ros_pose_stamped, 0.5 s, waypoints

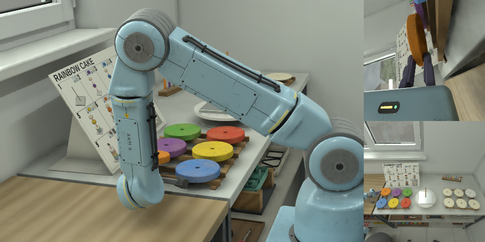R 521 -140 51, 38 -91 -15, 0 16 -99, 17. Base. Camera -27 976 570, 35 -88 -31, -93 -35 -5
pose: {position: {x: 0.5213, y: -0.1399, z: 0.0506}, orientation: {x: -0.123, y: 0.747, z: -0.636, w: 0.146}}
gripper: {position: 0.0174}
base: {forward: 0.0000, left: 0.0000, turn_left: 0.000}

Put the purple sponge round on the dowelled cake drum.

pose: {position: {x: 0.5116, y: -0.1678, z: 0.1021}, orientation: {x: -0.165, y: 0.712, z: -0.666, w: 0.148}}
gripper: {position: 0.0170}
